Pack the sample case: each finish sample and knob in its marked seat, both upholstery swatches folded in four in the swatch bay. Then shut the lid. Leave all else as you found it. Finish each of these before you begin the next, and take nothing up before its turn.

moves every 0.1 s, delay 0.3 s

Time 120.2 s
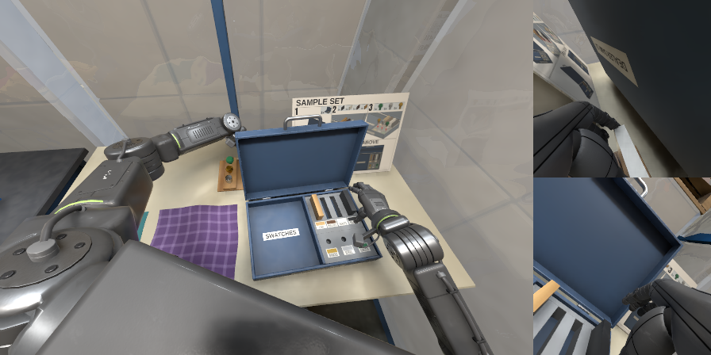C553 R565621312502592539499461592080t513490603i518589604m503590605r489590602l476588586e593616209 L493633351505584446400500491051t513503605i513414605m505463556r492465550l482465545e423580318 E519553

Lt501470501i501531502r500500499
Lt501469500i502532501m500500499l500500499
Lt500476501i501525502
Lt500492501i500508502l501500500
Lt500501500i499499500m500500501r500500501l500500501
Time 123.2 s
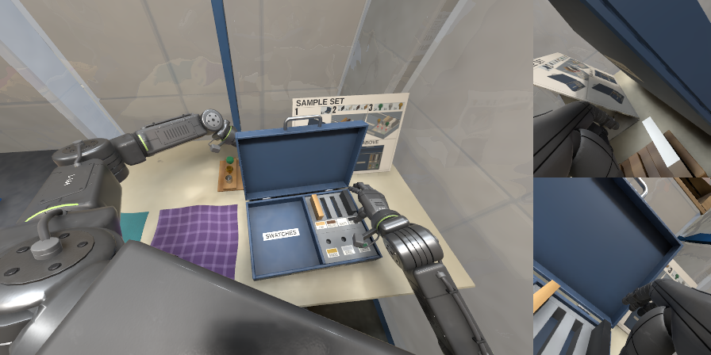C553 R565621312501592539499461592080t513490603i518589604m503590605r489590602l476588586e593616208 L487626360519598491402518489060t513510603i512411604m505463562r492466555l482467550e407575311 E519553

L495500503511499497500
hold
L499499500
hold
hold
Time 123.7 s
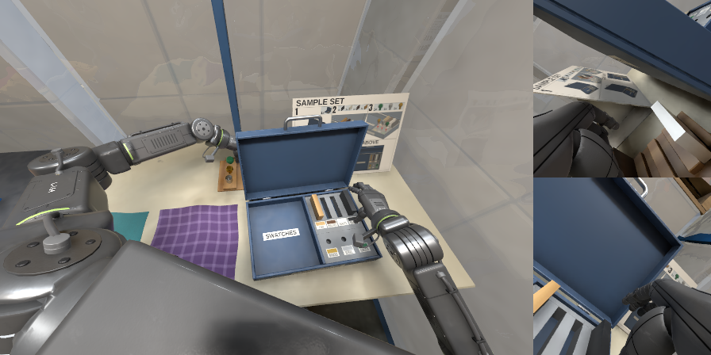C553 R565621312502592539499461592080t513490603i518589604m503590605r489590602l476588586e593616209 L483626363526595515404527491060t513510603i512411604m505463562r492466555l482468550e400575305 E519553

hold
L500510499
L501521499
L501527499e507510502
L501527499
L500523499
L500520499
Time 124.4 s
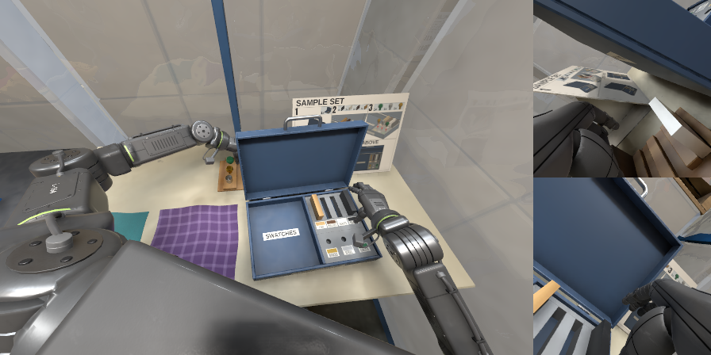C553 R565621312502592539499461592080t513490603i518589604m503590605r489590602l476588586e593616209 L483629364526595516404528492060t513510603i512411604m505463562r492466555l482468550e400576305 E519553

L500517499
L498514499
L495509498
L492504498
L489501498
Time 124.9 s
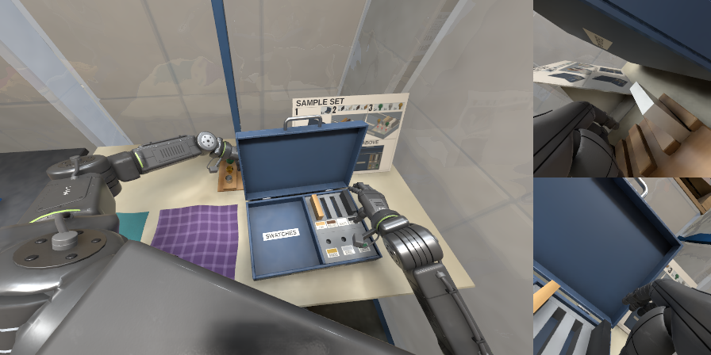C553 R565621312502592539499461592080t513490603i518589604m503590605r489590602l476588586e593616208 L483639364526595516404528492060t513510603i512411604m505463562r492466555l482468550e403581305 E519553

L489500498
L488499498
L488499499t500503499
Lt500504499
Lt500504499
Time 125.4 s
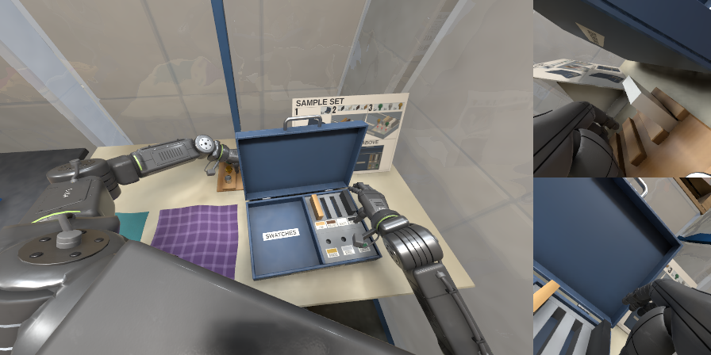C553 R565621312501592539499461592080t513490603i518589604m503590605r489590602l476588586e593616209 L480642363526595516404528492058t513508604i512411604m505463562r492466555l482468550e401582303 E519553

L499499498t500504498
Lt500504499
hold
Lt500504499
hold
